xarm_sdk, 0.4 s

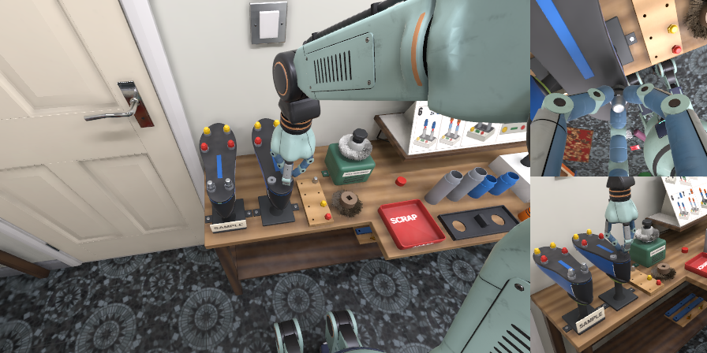R 397 84 203, 0 0 -100, -80 -60 0, 13, tips 0 -14 146, 12 7 146, -14 7 146. Base. Head -9 52. Camera 54 198 647, 61 -10 -79, -16 -99 0
arm.set_servo_cartesian([396.9, 83.8, 202.6, -179.9, -0.3, -53.3])
arm.set_gripper_position(80)
arm.move_thumb(0.0, -14.4, 146.3)
arm.move_index(12.3, 7.0, 146.4)
arm.move_middle(-13.6, 7.3, 146.3)
base.move(0.0, 0.0, 0.0)
head.move(-9.2, 52.0)

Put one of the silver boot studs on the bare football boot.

arm.set_servo_cartesian([396.9, 83.8, 201.7, -180.0, -0.3, -24.7])
arm.set_gripper_position(128)
arm.move_thumb(0.0, -18.4, 146.3)
arm.move_index(17.0, 9.8, 146.3)
arm.move_middle(-16.6, 9.3, 146.3)
base.move(0.1, -0.1, 0.0)
